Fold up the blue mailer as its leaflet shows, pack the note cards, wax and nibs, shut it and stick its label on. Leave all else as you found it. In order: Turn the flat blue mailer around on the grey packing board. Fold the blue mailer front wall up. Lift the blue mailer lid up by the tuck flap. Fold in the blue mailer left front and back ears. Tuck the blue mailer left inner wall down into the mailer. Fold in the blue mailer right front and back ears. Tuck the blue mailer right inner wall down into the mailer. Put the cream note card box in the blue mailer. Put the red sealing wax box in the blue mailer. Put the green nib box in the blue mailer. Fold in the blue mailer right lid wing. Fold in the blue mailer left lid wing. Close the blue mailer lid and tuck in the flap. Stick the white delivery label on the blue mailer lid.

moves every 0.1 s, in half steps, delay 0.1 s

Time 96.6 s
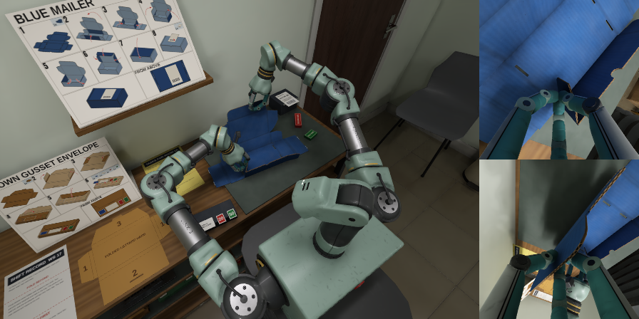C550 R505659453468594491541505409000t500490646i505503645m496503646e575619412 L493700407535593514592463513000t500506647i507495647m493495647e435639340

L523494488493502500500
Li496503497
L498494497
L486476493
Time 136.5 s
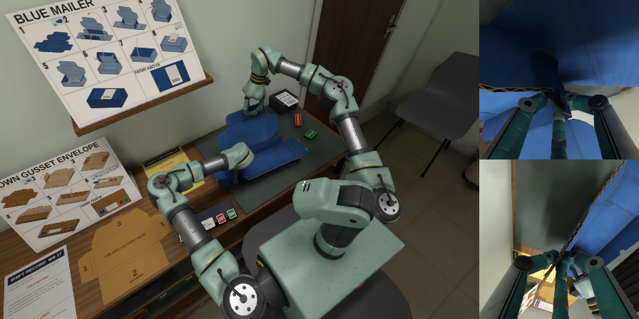C550 R500660449476597496535505407000t500492647i506506645m496506646e570616410 L484703414487582555408510463000t500509644i504497645m495497645e436644341

hold
R504496500
R513488482507500503500
R520480461512500504500
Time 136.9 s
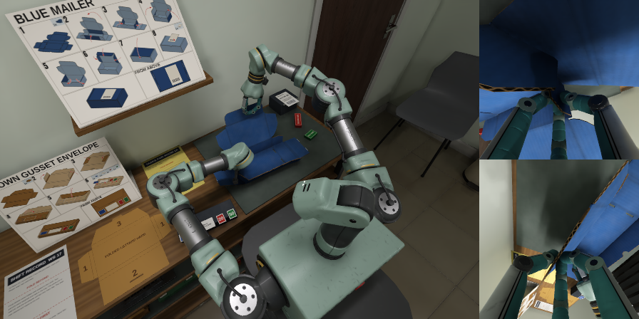C550 R499661451476597495535504407000t500491647i506506645m496506646e567617410 L484703414487582555408510463000t500509644i504497645m495497645e436644341

R529474441516500506500
R533476434516502506500
R533482434514502507500
R528488440513502506500
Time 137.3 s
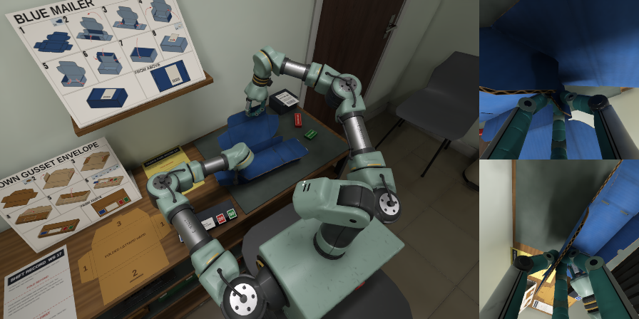C550 R503658443474597501536511407000t500492646i506506645m496506646e580614411 L484703414487583555408510463000t500509644i504497646m495497645e436644341

R519494459
R509498477
hold
R501502497
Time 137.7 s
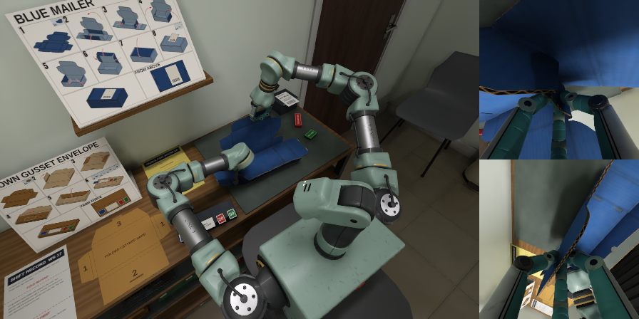C550 R507657435472596506534517408000t500493646i506505645m497506646e589614410 L484703414487583555408510463000t500509644i504497646m495497645e436644341

R501502497
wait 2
R498502501500496500500 L500510496t500485492i480512485m519511486
R496504505502494499500 L500506496t500499500i499500500m501500500
R496504505502494499500 L500502496t500501500i501500500m499500500
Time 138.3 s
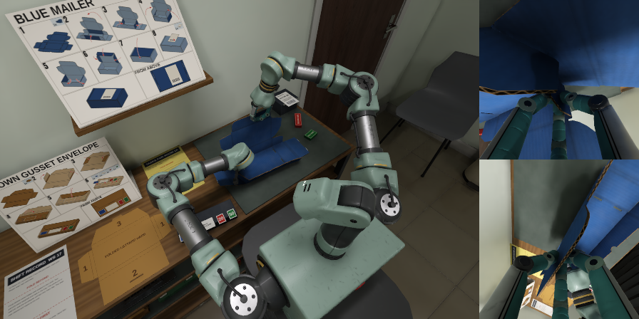C550 R507657435471596506535517408000t500493646i506505645m497506646e589614410 L484703414487583555408510463000t500509645i504497646m495496646e436644341

R498506501m532478465 L500498496t500503500i502499500m499500500
R499506498500498500500 L500492496t500503499i503499499m498500499
L502486492500500500500t500507500i508496499m493497499
L504476483t500508501i508496500m491496500
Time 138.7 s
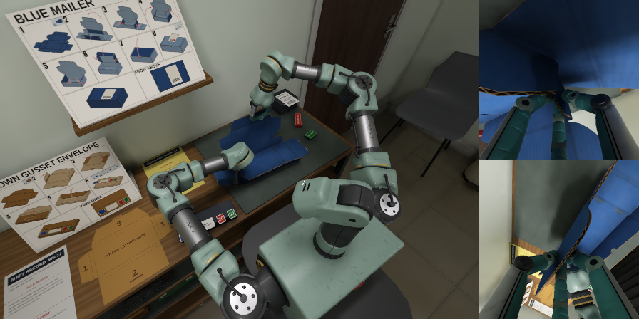C550 R506657436471596506537517409000t500493646i506505645m497506645e589614410 L484704414487584553408510462005t500513645i507495646m492494646e436644341

L504462473500504500500t500505502m493496501
L498436456499520503500t500500501m497498501
L487416442496540505500
L467422441498570511500i501500500
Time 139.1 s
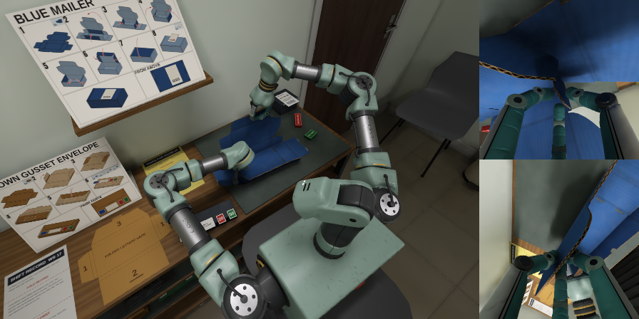C550 R506657436471596506538517409000t500493646i506505645m496506646e589614411 L485698410488584554407509465021t500519646i515491646m484491646e434640339

L451440449499592513500
L441460457505604516500e413502390
L440464462512606516500e426500391
L444468464521600515500e436508396
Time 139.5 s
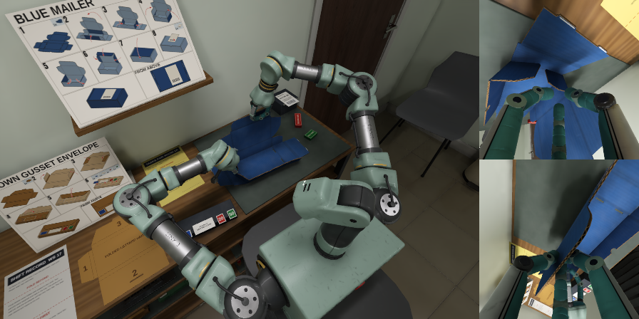C550 R506657436471596506538517409000t500493646i506505645m497506645e589614411 L478686401509584554401502513020t500518646i515491646m484491647e420635323

L448468467527592513500e448516407
L452480469531586511500e457536421
L453498471534582512500
L453516471538580511500
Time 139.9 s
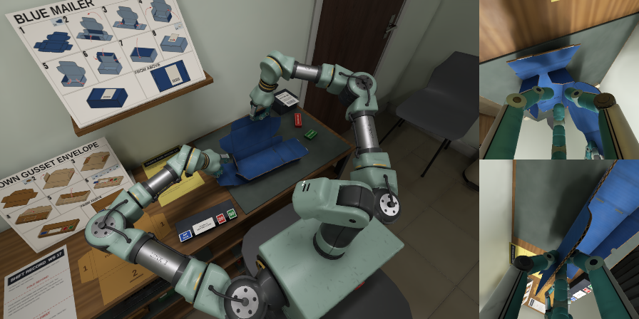C550 R506657436471596506538517409000t500493646i506505645m497506645e589614411 L469681395533578553424488564020t500518646i515491646m484491647e410637305

L455528470543574511500
L456536471547572510500
L458542472551568510500e487588454
L457544473556566509500e495606458
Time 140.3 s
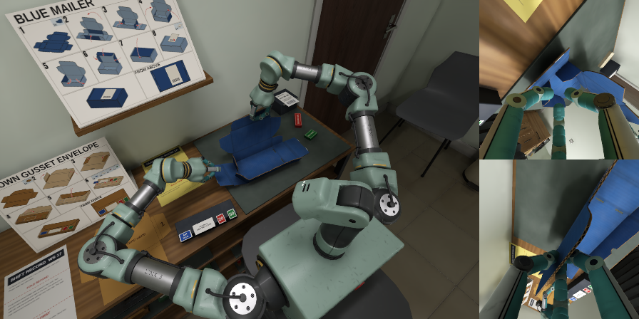C550 R506657436471596506538517409000t500493646i506505645m497506645e589614411 L462685390553568551461466586020t500518646i515491646m484491647e405648294

L456546471560564509500e503620465
L457550470566564507500e515630471
L461560473572560509500e526632481
L485568484568552506500e535624499
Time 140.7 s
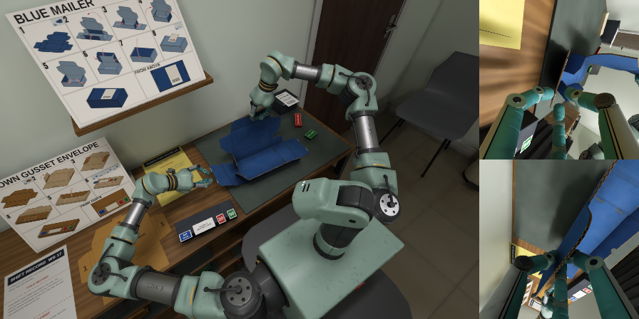C550 R506657436471596506538517409000t500493646i506505645m497506645e589614411 L454693385570553548497435576020t500518646i516491646m484491647e405668287

L533576510545532504500e538602523
L572568530523516502500
L578542536
L553516523
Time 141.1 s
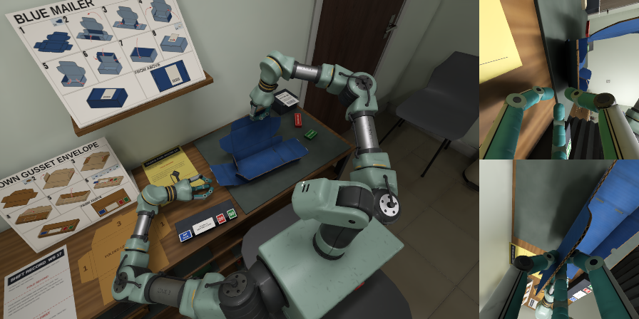C550 R506657436471596506537517409000t500493646i506505645m497506645e589614411 L457705385579541545514415552020t500518646i516491646m484491647e411687288

L525500510
hold
hold
hold
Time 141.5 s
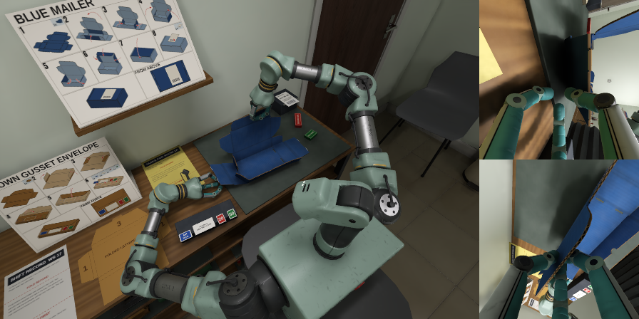C550 R506657436471596506538517409000t500493646i506505645m497506645e589614410 L463707388579541545514415551020t500518646i516491646m484491647e413689291

L502498499
hold
L503498501
hold
L503498501
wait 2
L506492494t500507500i506496500m494497500
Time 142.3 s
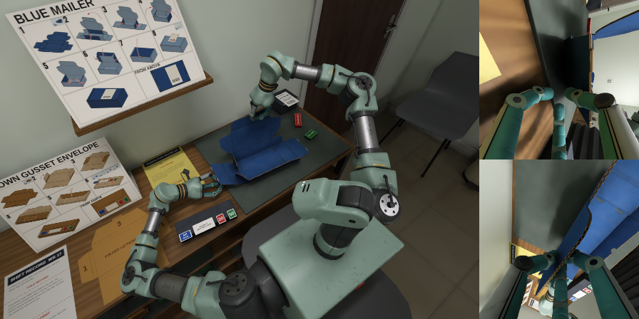C550 R506657436471596506538517409000t500493646i506505645m497506645e589614410 L464707389579541545514415551020t500518646i516491646m484491647e413689292

L510486489504498502500t500516500i514492500m487493500
L519476488502492506500t500522500i520489500m480489500
L525470491501484509500
L533462496497478514500t500509500i509495500
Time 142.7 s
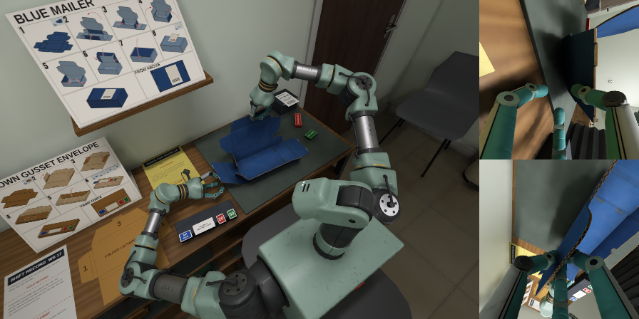C550 R506657436471596506538517409000t500493646i506505645m497506645e589614410 L465706388578541547515415550048t500533647i527484646m473484647e412689290

L539462499495476515500
L546460501495474518500t500502500m499499500
L552464503495474518500t500502500
L558462508496472519500
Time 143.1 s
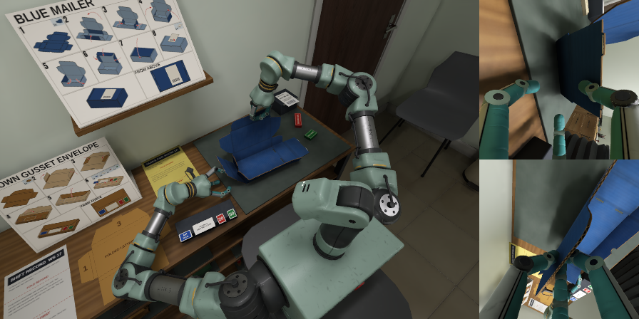C550 R506657436471596506538517409000t500493646i506505645m497506645e589614410 L471700388567549556515418555067t500542646i536479646m464479647e410683289

L564464514495472518500
L565470516496474517500
L560478516499476513500
L540488510
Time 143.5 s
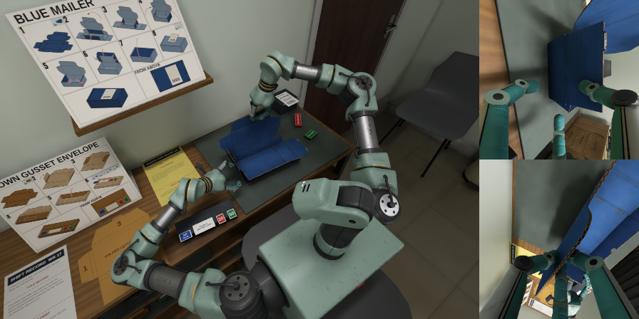C550 R506657436471596506538517409000t500493646i506505645m497506645e589614410 L481694390551557564515421559068t500542646i536479646m464479647e410678298

L520494506501492502500t500501501
hold
hold
hold
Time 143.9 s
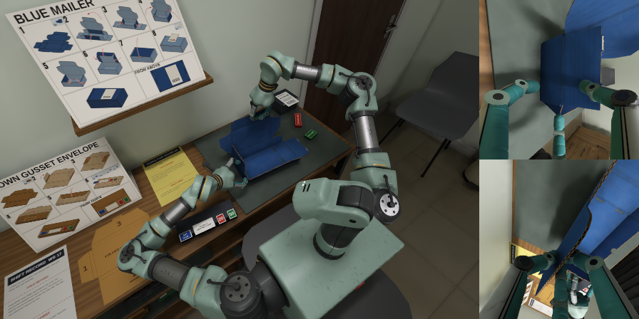C550 R506657436471596506538517409000t500493646i506505645m497506645e589614411 L486693392545559567513421560068t500543647i536479646m464479647e412677304

Lm489494500
Lm481489500
hold
Lm488493500
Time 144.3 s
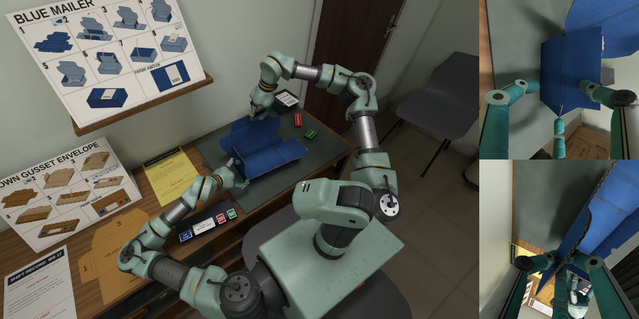C550 R506657436471596506538517409000t500493646i506505645m497506645e589614410 L486693392545559567513421560078t500543647i536479646m451471647e412677303

Lm491495500
Lm493496500
Lm493496500
Lm493496500
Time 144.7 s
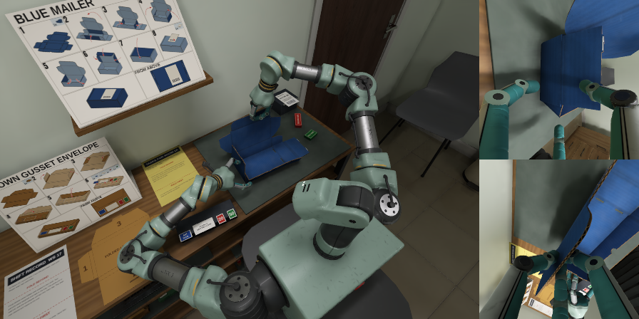C550 R506657436471596506538517409000t500493646i506505645m497506645e589614410 L486693392545559567513421560087t500543647i536479646m439465647e412677303

Lm494497499
hold
hold
L509490504500498504500
L518486510500496507500
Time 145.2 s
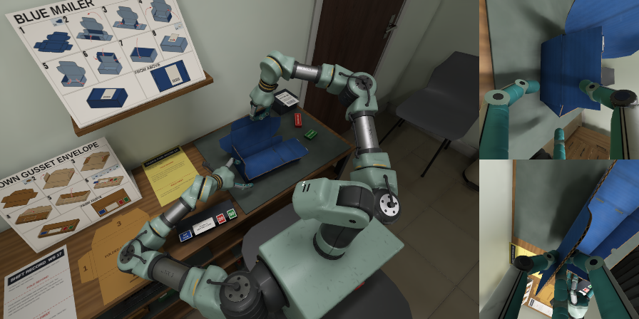C550 R506657436471596506538517409000t500493646i506505645m497506645e589614411 L486693392545559567513421560092t500543647i536479646m433461647e412677303

L530486517499496510500
L532494520498496511500
L535502521498496511500
L535508521498494511500
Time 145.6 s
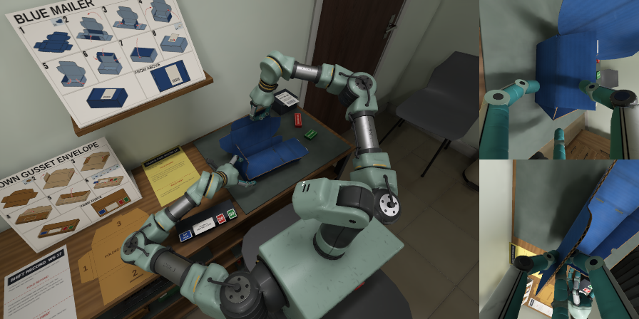C550 R506657436471596506538517409000t500493646i506505645m497506645e589614411 L489692394541561568515422561092t500542647i536479646m432461646e414675310

L533514519498494511500t500501500
L531518518498494511500
L524522515496496509500
L520522513498496508500
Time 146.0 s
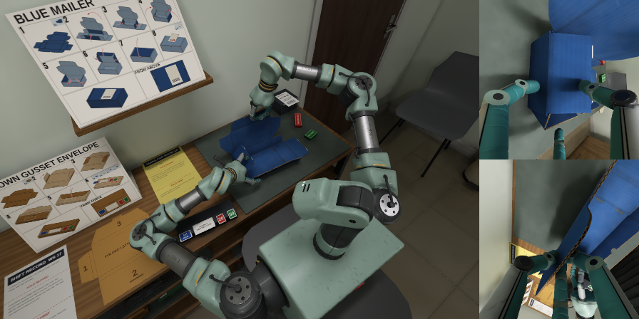C550 R506657436471596506538517409000t500493646i506505645m497506645e589614411 L494694398534564569518424562092t500542647i536479646m432461646e419674319

L513516509
hold
hold
Li499500500
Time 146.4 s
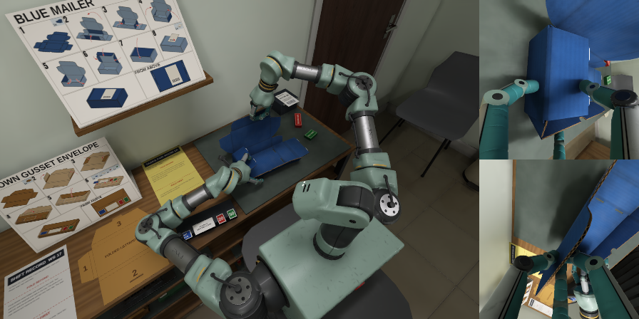C550 R506657436471596506538517409000t500493646i506505645m497506645e589614411 L497697400530566569520425563093t500543647i537479646m432461646e422674322

hold
Lm506503500
Lm517510504
Lm519511504
Lm517510502
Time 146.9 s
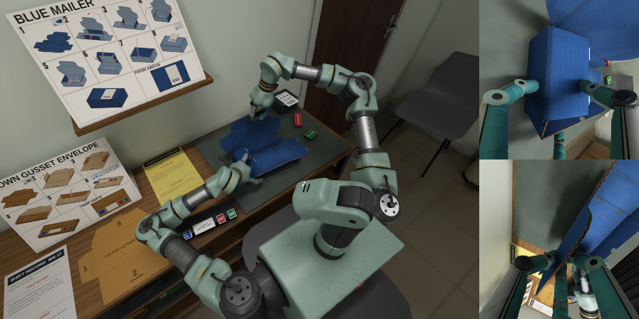C550 R506657436471596506538517409000t500493646i506505645m497506645e589614411 L497697400530566569520425563088t500543647i537479646m439465648e422674322

L502500499m513507500
Li498500500m516509500
Lt500499500m520511500
Lm521512500
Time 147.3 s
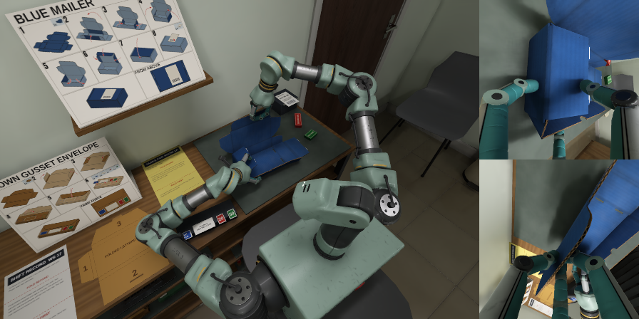C550 R506657436471596506538517409000t500493646i506505645m497506645e589614411 L497697399530566569520425563082t500544647i538479646m448470649e422674323

hold
hold
hold
Lt500513500
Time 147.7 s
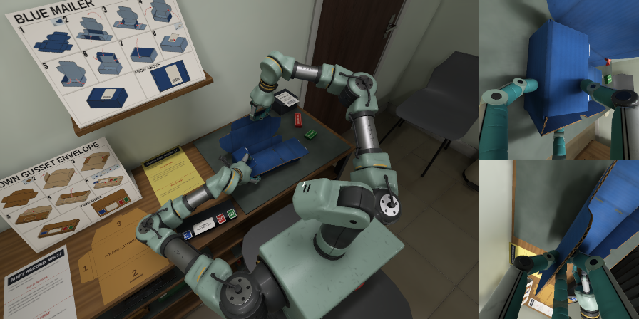C550 R506657436471596506538517409000t500493646i506505645m497506645e589614411 L497697399531566568520425564080t500544647i539478647m453473650e422674323

L498498504500500500500t500527498
Lt500532495m515508499
Lt500530492i495504500m504502500
Lt500506498i497505500m501500499
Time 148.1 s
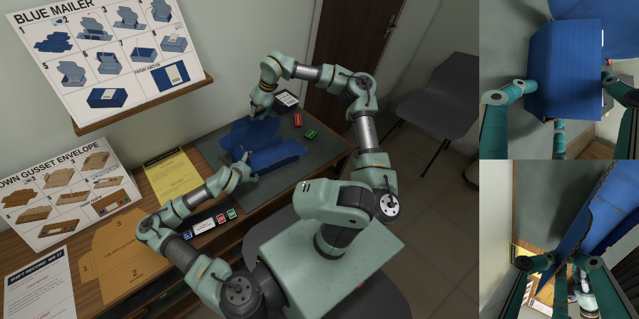C550 R506657436471596506538517409000t500493646i506505645m497506645e589614411 L497698400530567568520426564091t500574644i538477646m464479650e422674323

Lt500486503i498505500
Lt500479505i500505500m502501499
hold
hold
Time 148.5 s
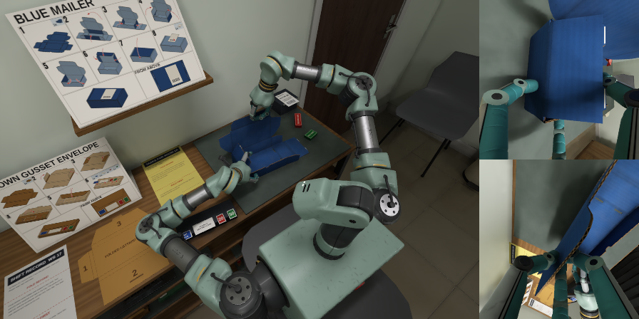C550 R506657436471596506538517409000t500493646i506505645m497506645e589614411 L497698400530567568520426564085t500565646i538479647m463479649e422674323

Lt500491501m504502499
Lt500488502i498504500m505503499
Lt500487502m506504498
Lm506504498
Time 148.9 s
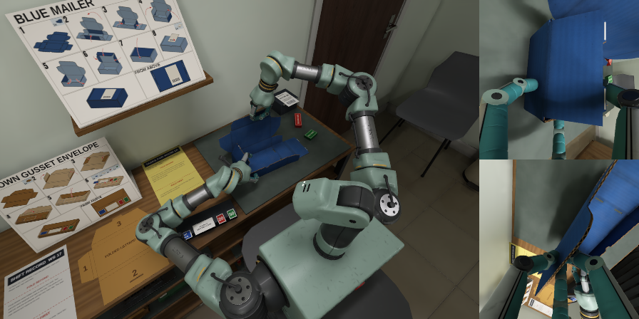C550 R506657436471596506538517409000t500493646i506505645m497506645e589614411 L497698400530567568520426564077t500555647i539479647m465479649e422674323

L500496500t500501500m504503499
Lt500511498m502501499
hold
Lt500515499
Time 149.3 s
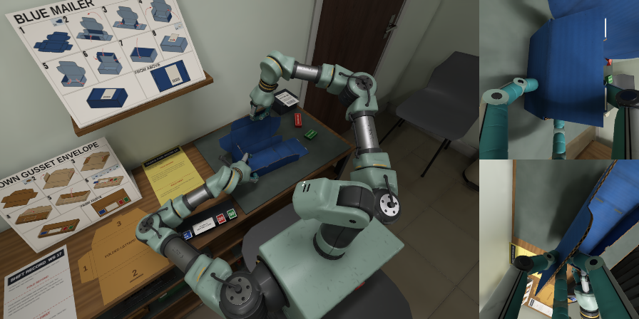C550 R506657436471596506538517409000t500493646i506505645m497506645e589614411 L497698400530567568520426564077t500557647i539479647m467481648e422674323

Lt500505502
Lt500512499
Lt500513498
Lt500514497
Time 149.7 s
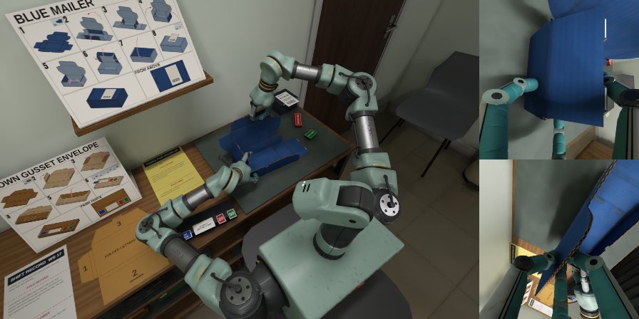C550 R506657436471596506538517409000t500493646i506505645m497506645e589614410 L497698400530567568520426564086t500570647i539479647m467481647e422674323

Lt500511498
Lt500509498
Lt500509498
Lt500509497
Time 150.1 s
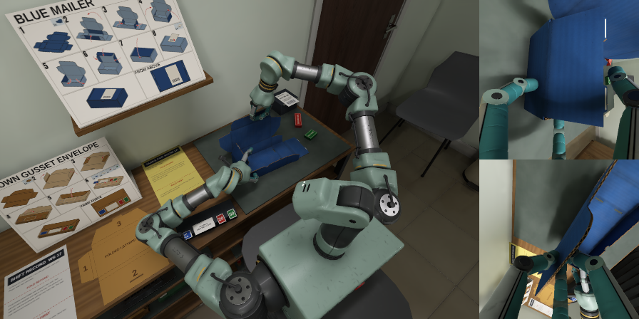C550 R506657436471596506538517409000t500493646i506505645m497506645e589614411 L497698400530567568520426564096t500586644i539479647m467481647e422674323

hold
hold
hold
L493496500515518498500
L486496497527536494500
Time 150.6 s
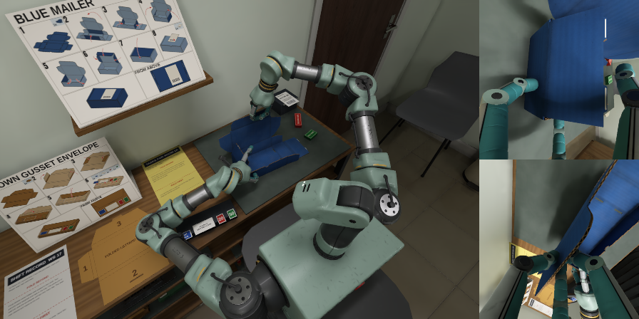C550 R506657436471596506538517409000t500493646i506505645m497506645e589614411 L497698400530567568520426564101t500593641i539479647m467481647e422674323

L481496496537544488500
L480494494538540485500
L482492495538536481500
L482494495535534477500
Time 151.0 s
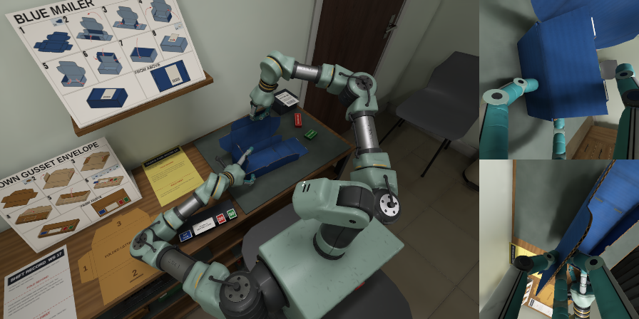C550 R506657436471596506538517409000t500493646i506505645m497506645e589614411 L495697399548553570527415545101t500593641i539479647m467481647e417681311

L485496495533532474500
L485498495530526473500t500509495e503544456
L487496499525518477500e513550468
Rm531478466 Lt500508494
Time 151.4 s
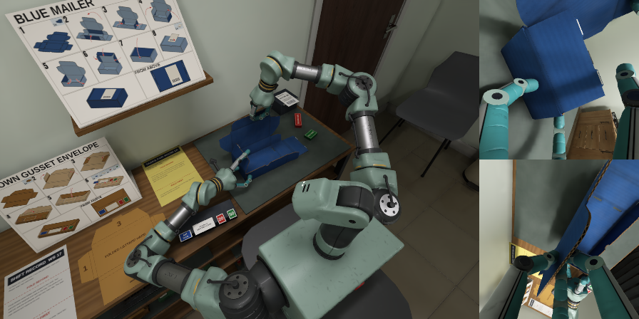C550 R506657436471596506538517409000t500493646i506505645m497506645e589614411 L492696398567531567522405523102t500596640i538479647m468481647e414686300

L498494501508504495500i499502500
Li500501500
Lt500501500m503501500
hold
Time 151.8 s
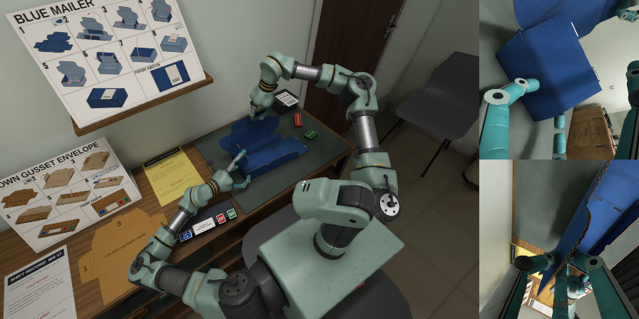C550 R506657436471596506538517409000t500493646i506505645m497506645e589614411 L491696398571522566517403515107t500604634i538480647m467481647e416691298

R501504497 Lt500479511
Lt500476514i499501500
L502498499t500477511
Lt500481506
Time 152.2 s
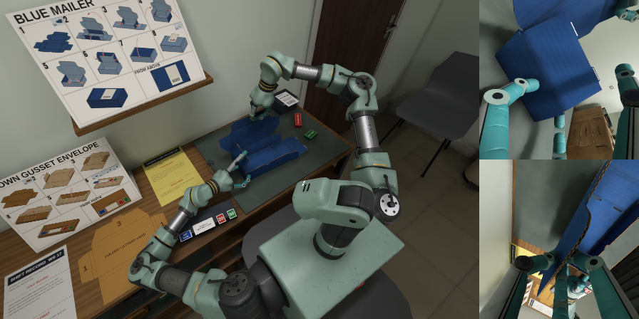C550 R506657436471596506538517409000t500493646i506505645m497506645e589614411 L491696398571522566517403515097t500588644i538480647m467482647e416691298

Lt500486503
Lt500487501m503501499
Lt500487500
hold
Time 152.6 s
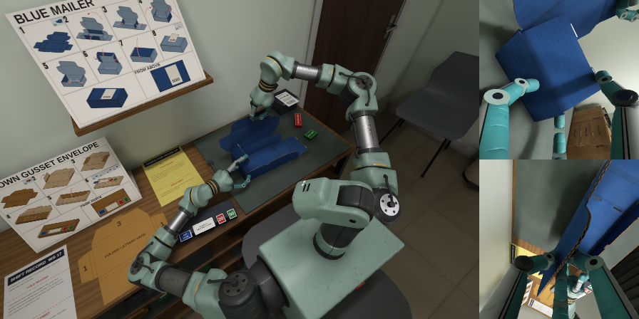C550 R506657436471596506538517409000t500493646i506505645m497506645e589614411 L491696398571522566517403515083t500567650i538480647m467482647e416691298

hold
hold
L504496500t500498497i498499500m501500500
L506496498500498500500t500490497
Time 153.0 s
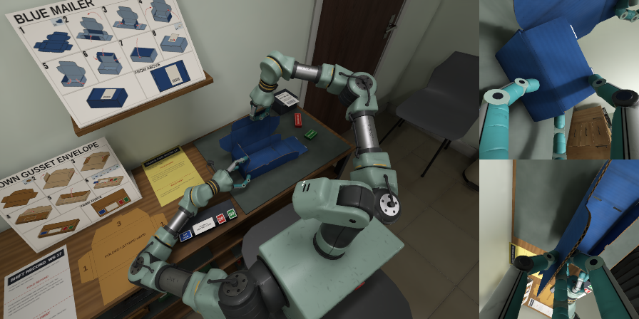C550 R506657436471596506538517409000t500493646i506505645m497506645e589614411 L491696398571522566517403515076t500558650i538480647m467482647e416691298

Lt500490497
L508498497500498500500t500490499m502501499
L507498500498498501500t500496499i492504498m509505497
L509496499497496502500t500485497i476514492m525514490
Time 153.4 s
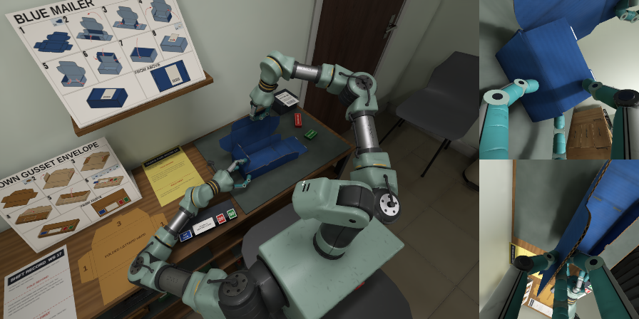C550 R506657436471596506538517409000t500493646i506505645m497506645e589614411 L492696398570523567516403515069t500546647i538479647m467481647e416691298

L510496501494496506500t500475493i463521484m536521481
L513496501490494511500t500482495i473515489m527514487
L514496503486492516500t500490498i483508496m521508492
L514494503481488519500t500510505i522487511m476484511
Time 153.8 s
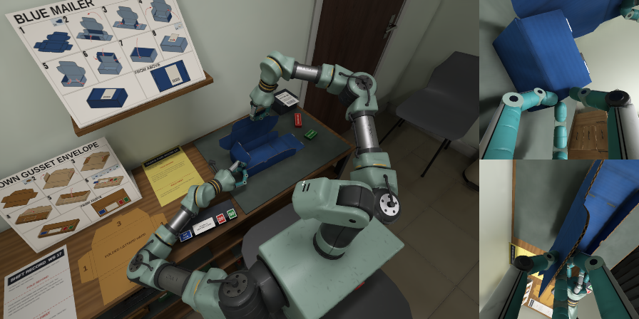C550 R506657436471596506538517409000t500493646i506505645m497506645e589614411 L493696398567528568520404520012t500525641i508496635m492498636e415689299

L515494505480484520500t500517505i535479512m464477511
L516498506477484520500t500518504i539477509m461475507
L518506505483488514500t500507500i522487502m463475504
L510510505488494508500i501499499m470477502
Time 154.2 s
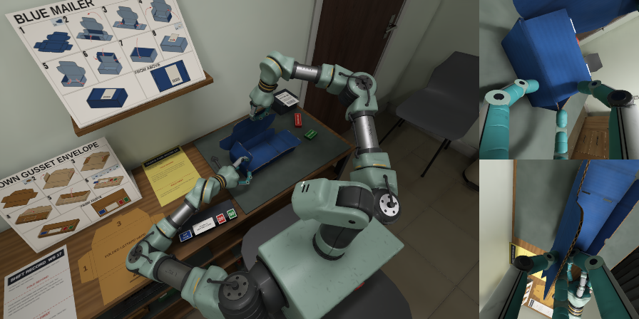C550 R506657436471596506538518409000t500493646i507504645m498506645e589614411 L493695398557544570528410533067t500541647i542476648m467487644e415684305

Lt500499499i493504499m481482500
Li492505500m495489500
Lt500501501m503495501
Lm509499502
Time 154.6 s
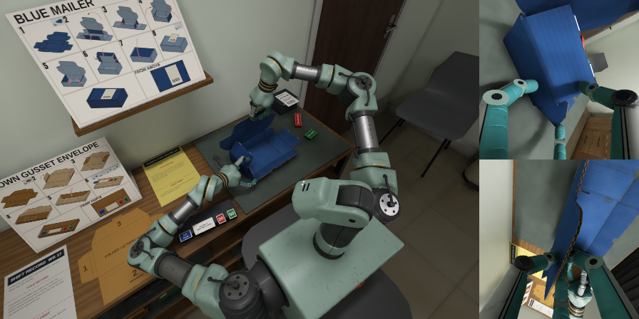C550 R506657436471596506538517409000t500493646i507504645m498506645e589614411 L494696399556547569529411537084t500541646i537478647m443468645e416683307

Lm514502502
L499500498m517504502
L490492495499504503500m519505501
L474488488500508504500m520505500
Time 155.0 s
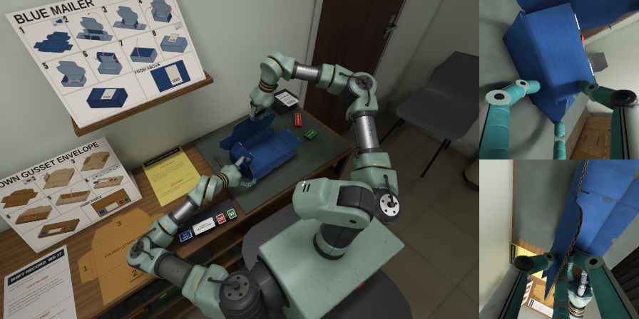C550 R506657436471596506538517409000t500493646i507504645m498506645e589614411 L495695398556547568529412537078t500542647i536479647m449472647e416683307

Rt500529478 L451490479499512506500m520504499
L435498473499514506500m517502499
L423506473499516506500m513500499
L427512478498516504500m504500499
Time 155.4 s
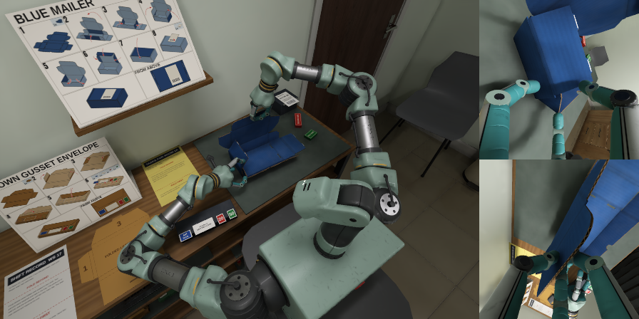C550 R506657437471596506538517409000t500493646i506505645m497506645e589614411 L486694395559549564533413536064t500542647i536479647m469479647e412678302

L433518484498514504500m495501500
L441522486497510502500m492501501
L451524486
L463522486m497500500
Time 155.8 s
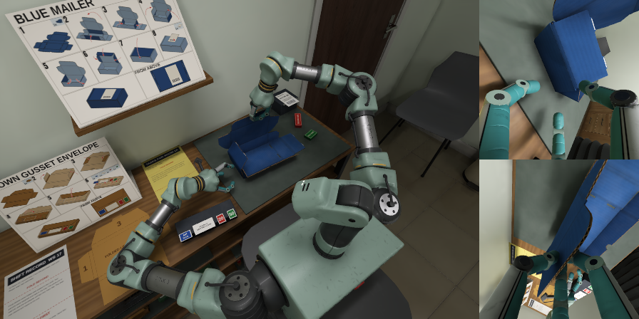C550 R506657436471596506538517409000t500493646i506505645m497506645e589614411 L475698392563551558538414534066t500542647i536479647m466480647e409676295

L480514491
hold
hold
hold
